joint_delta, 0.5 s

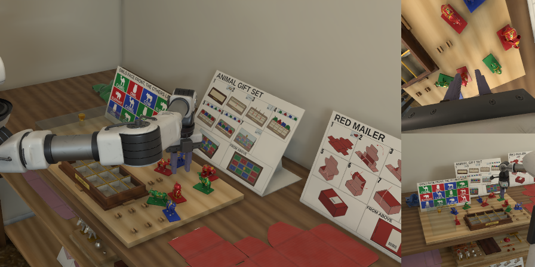R joints 49 99 -96 93 -81 83 -31, 784 -29 99, 0 1 -100, 96 -27 -1, 32. Torso joints 606. Base. Camera -77 -1132 913, 58 68 -44, 78 -62 5

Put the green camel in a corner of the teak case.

R442468497307482523058500
